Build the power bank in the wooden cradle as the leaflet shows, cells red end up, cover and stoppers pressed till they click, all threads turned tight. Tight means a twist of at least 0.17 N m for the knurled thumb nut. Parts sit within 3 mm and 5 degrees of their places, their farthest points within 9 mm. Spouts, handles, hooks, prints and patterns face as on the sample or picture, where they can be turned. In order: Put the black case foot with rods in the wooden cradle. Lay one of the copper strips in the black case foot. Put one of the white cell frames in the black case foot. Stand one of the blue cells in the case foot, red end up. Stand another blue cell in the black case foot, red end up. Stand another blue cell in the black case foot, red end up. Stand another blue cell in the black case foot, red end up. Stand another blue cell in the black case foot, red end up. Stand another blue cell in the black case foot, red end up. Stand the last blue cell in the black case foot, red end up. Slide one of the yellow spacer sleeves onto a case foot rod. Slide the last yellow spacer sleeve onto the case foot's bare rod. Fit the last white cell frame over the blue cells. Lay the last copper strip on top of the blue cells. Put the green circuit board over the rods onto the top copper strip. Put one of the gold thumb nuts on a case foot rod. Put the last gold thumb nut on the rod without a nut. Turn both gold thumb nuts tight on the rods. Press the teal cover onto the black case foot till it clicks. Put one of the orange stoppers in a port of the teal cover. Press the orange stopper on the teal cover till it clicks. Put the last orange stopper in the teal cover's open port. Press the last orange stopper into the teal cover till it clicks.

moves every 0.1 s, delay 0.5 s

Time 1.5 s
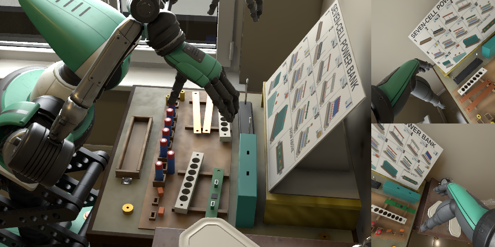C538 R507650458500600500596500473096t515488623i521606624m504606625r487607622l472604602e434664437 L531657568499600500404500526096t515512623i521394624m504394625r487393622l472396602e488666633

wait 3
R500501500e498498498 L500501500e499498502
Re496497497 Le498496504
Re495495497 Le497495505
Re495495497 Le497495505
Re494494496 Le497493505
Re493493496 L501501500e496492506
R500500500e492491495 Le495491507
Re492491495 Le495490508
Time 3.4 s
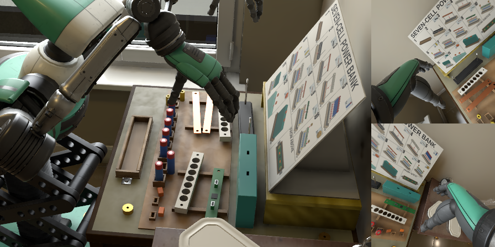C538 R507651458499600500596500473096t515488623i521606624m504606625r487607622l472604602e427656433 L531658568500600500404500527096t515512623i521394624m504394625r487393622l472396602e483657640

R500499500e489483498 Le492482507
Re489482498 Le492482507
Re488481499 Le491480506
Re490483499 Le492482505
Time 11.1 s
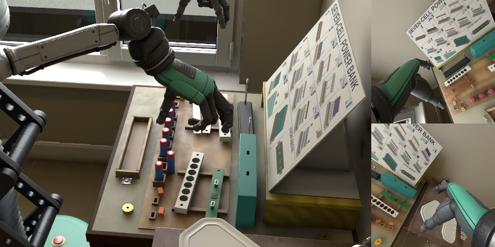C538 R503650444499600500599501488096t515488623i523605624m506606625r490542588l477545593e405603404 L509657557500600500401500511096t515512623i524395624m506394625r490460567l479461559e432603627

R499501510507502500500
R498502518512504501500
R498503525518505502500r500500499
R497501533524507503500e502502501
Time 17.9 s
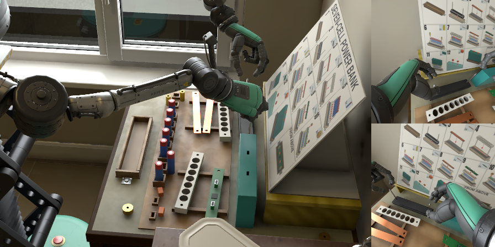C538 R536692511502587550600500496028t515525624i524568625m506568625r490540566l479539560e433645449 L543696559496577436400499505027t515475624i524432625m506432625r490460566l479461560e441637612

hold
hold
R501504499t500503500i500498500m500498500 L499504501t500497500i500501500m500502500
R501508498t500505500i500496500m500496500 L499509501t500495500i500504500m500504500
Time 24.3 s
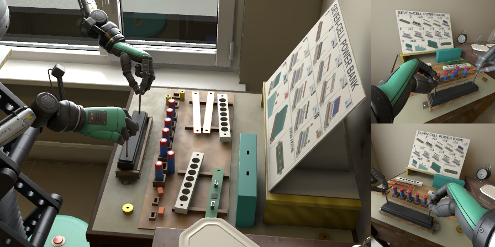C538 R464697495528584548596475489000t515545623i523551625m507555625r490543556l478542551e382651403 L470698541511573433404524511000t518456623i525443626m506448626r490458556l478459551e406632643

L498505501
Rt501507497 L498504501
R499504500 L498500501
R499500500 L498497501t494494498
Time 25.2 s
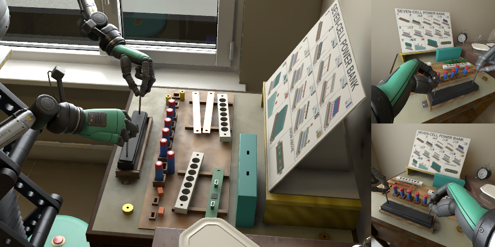C538 R464697495527584548596475489000t515546622i524552625m506555626r490543556l478542551e382652404 L470699541511573433403524511000t518457623i525444626m506448625r489457556l478458551e406633642

R500498499
hold
Ri499497499m499491495
hold
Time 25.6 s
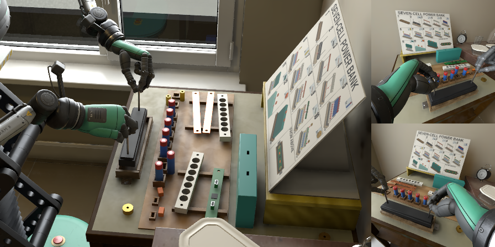C538 R464695496527584547596476489000t515546623i524550624m506555626r490543556l478542551e382651403 L470696541510573433403524511000t517460624i524447625m506449624r489457556l478458551e406631643

R499501499500501499500 L500501500500500499500
R499503499 L500503500
R498504499499501498500 L500504500499501498500
R498503500 L500504500498501498500
R499502500499501498500 L500504501499501498500
R499502500 L500503501499500498500t495489496m500505498
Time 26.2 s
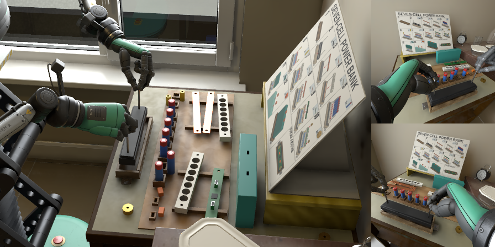C538 R464694495527584547596475489000t514546622i524550625m506555626r490543556l478542551e382651403 L470695541510573433403524511000t516459624i524446625m506449625r489457556l478458551e405630643

R499504499 L500503500
R499505499 L500504500
R500506499 L500506500
R500507500 L500507501
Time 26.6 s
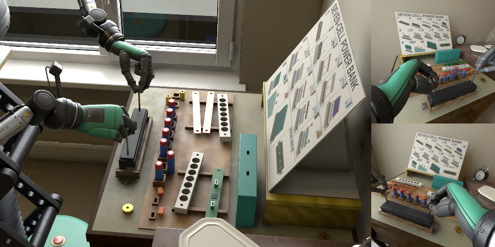C538 R463695495529584546596473488000t514545623i524550625m506555626r490543556l478542551e381652403 L470697541511572432404526512000t516459624i524446625m506449625r489457556l478458551e405632643

R500507500 L501507501
R499507500 L500507500
R500506499 L500505500
R500504499500500500500 L500503500
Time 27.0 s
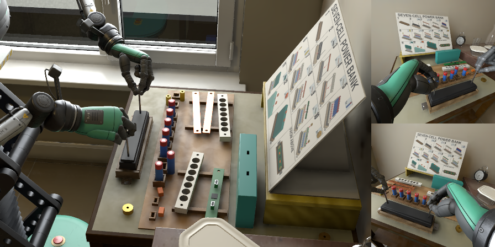C538 R463697495531583546595472488000t514545623i524550625m506555626r490543556l478542551e381653404 L470699541512572431405527511000t516460624i524446625m506449625r489457556l478458551e405633643

hold
L500500501
hold
hold
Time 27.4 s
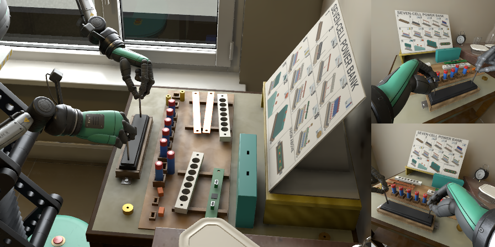C538 R463700495531583546595472488000t514545623i524550625m506555626r490543556l478542551e380654405 L470702541512572431405527511000t516460624i524446625m506450625r489457556l478458551e406635642

Rt501504499i499498499m500495498 Lt498494498i499504498m500502499
R500499500t501500500i500499500m500499500 Lt499500500i500501500m500501500
Rt500499500i500501500m500501500 L500499501t500501500i500499500m500499500
R500497499t500498500i500502500m500502500 L500496500t499502500i500499500m500498500
R499491494498497500500t500498500i500503500m500503500 L500488499t499502500i500498500m500497500
R498486487496494500500t500497500i500503500m500503500 L501479500t500502500i500498500m500496500
R498484476493491501500t501490501i501511500m500508500r500498504l500500502 L508475502501500500500t500509500i499492500m500489500r500501504l500501503
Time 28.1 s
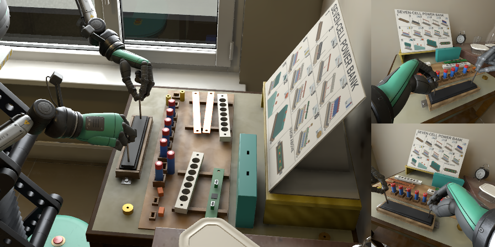C538 R463701495531583546595472488000t514545623i524550625m506555626r490543556l478542551e380654405 L470703541512572431405528511000t516460624i525445625m507449625r489457556l478458551e406636642

R497484469491488502500t501490501i500510500m500505499r500499504l500499503 L516477504503499500500t500512500i499489500m500486500
R497484465490486502500t501491501r500498507l501498506 L517486503507497502500t499510500r500502507l501502506
R497484464489485502500t500495501 L515497503512496504500l500501503
R497484464489485502500m501500500r500500504l500500503 L517507503515496505500r500500504l500500503
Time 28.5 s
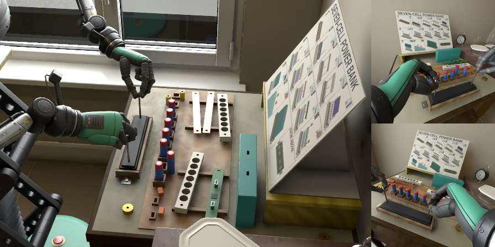C538 R463698494530584545595471491000t514543623i524553625m506558626r490543556l478542551e380653404 L470699541513572431405528511002t516463624i525443626m507447625r489457556l478458551e405634642

R497484464489485503500t500498500r500500502l500500502 L522512505517496505500m500499500r500500502l500500502
R497483464489485503500r500500502l500500502 L526514507517496505500r500500502e527498486
R497483464489485502500 L527514507516495505500
R496484464489485502500 L527513507516495505500r500500502l501500501
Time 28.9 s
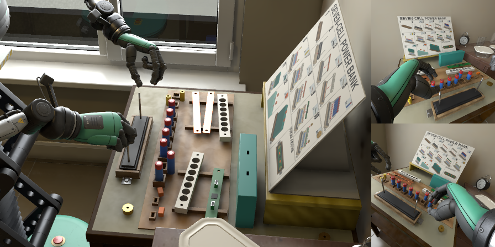C538 R461691478519591536595474515016t515532624i524563625m506563625r490541562l479540556e375632395 L477692543513578439403524510026t515474624i524433626m507433625r490459562l478460556e408629643

R496485465489485503500r500499501 L526514506516495505500
R496484465489484503500 L528513506516495505500
R496484465490484502500 L527514506517495505500l500501501
R496485467490485502500l500499501 L524512505517495504500
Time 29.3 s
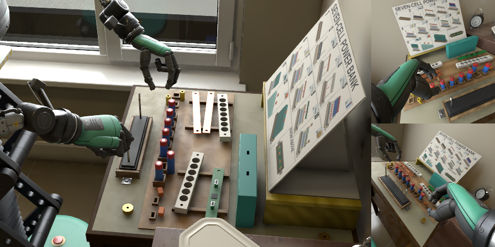C538 R460684462510597524591481538018t515530624i524563625m507563625r490541565l479540559e368619393 L487698546510591460401514509027t515474624i524432626m507432625r490459565l478460558e419629637

R496486470491487502500 L519511504515496504500
R497489477493490502500 L517517504511497503500e519502478
R498493484495493501500 L515523504507498502500l501500500
R499497492497496501500 L510523503
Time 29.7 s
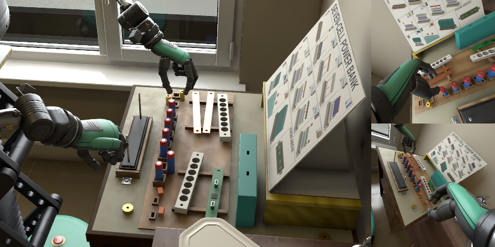C538 R459679448504599511582491557018t515530624i524563625m507563625r490540566l479540559e365615393 L497704550505598479400506505027t515474624i524432626m507432625r490459566l479460559e427629631

L504519501
L501511501
hold
hold
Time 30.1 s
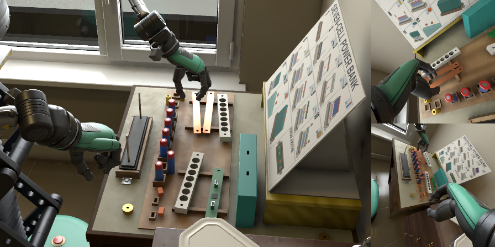C538 R457673436500600500571499570018t515530624i524563625m507563625r490540566l478539560e363613393 L505711552499600499400499500027t515474624i524432626m507432625r490459566l478461559e437630621

hold
L500504499
L500508499500499500500
L500509499
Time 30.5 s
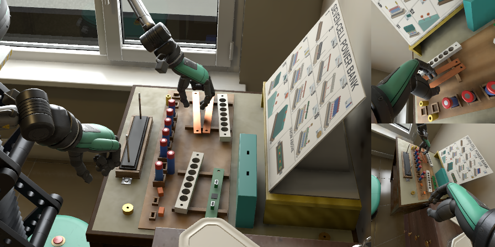C538 R457673435500600499569501572018t515530624i524563625m507563625r490540566l478539560e363613393 L507718553499600500400499500027t515474624i524432626m507432625r490459566l479461559e439633618

L500508500
hold
L500502500
L498500500
L495500500
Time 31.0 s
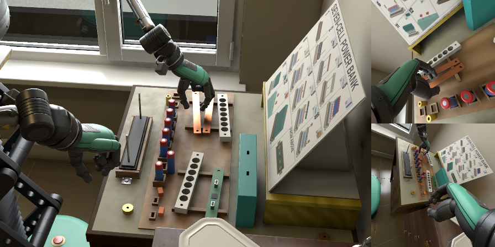C538 R457673435500600499569501572018t515530624i524563625m507563625r490540566l478539560e363613393 L507719553499600500400499499027t515474624i524432626m507432625r490459566l479461559e439634617

L493500500
L494500501
L496499500
L499498500
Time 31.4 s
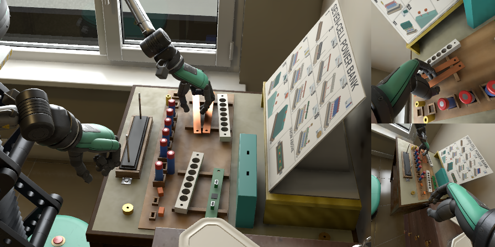C538 R457673435500600499569501572018t515530624i524563625m507563625r490540566l478539560e363613393 L507722553499600500400499499027t515474624i524432626m507432625r490459566l479461559e439636616

L501496500
L502493500
L501491501500500499500
L500490502500500498500
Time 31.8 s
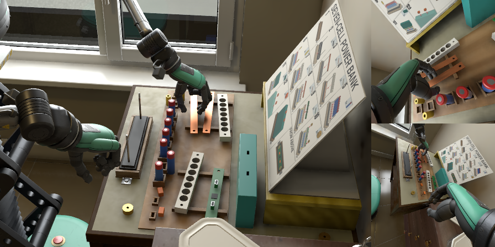C538 R457673435500600499569501572018t515530624i524563625m507563625r490540566l478539560e363613393 L504721553499600500400499499027t515474624i524432626m507432625r490459566l479461559e438636618

L500494504500500497500
L501498504500500496500
hold
hold
